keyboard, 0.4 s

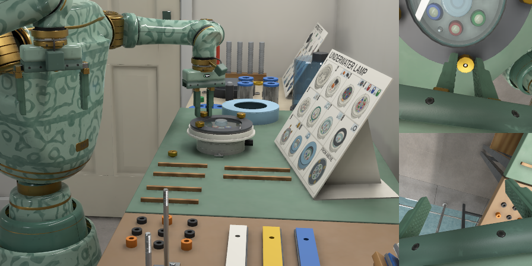R -288 282 1159, -1 100 0, 91 1 41, 110. L 13 412 1627, 0 100 0, -94 0 -33, 24. Base. Camera 1319, 0 28 96, 100 0 0

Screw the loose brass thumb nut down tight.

L> w1 e39 z15
